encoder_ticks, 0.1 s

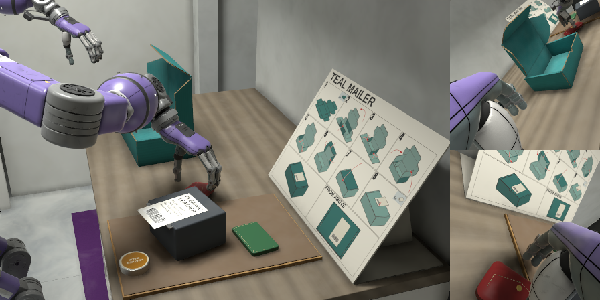R joints 102 69 -88 117 37 -93 103, 486 -372 48, -2 -11 -99, 60 -79 8, 77, tips 14 1 125, 21 93 126, 4 93 125, -13 93 122. L joints 62 98 -38 117 130 -44 -52, 427 299 163, 12 -17 -98, -56 80 -21, 79, tips 15 0 124, 21 -94 125, 4 -94 125, -12 -95 121. Torso joints 377. Base. Camera 30 -1315 633, 44 78 -44, 87 -49 0
3203,2828,1046,3378,2473,985,3226,77,14,1,125,21,93,126,4,93,125,-13,93,122,2748,3162,1620,3376,3527,1549,1461,79,15,0,124,21,-94,125,4,-94,125,-12,-95,121,377,0,0,2048

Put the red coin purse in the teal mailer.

3177,2820,1037,3365,2449,1005,3243,77,14,1,125,21,93,126,4,93,125,-13,94,122,2748,3162,1620,3375,3527,1549,1461,80,15,0,124,21,-94,126,4,-93,125,-12,-95,121,377,0,0,2048
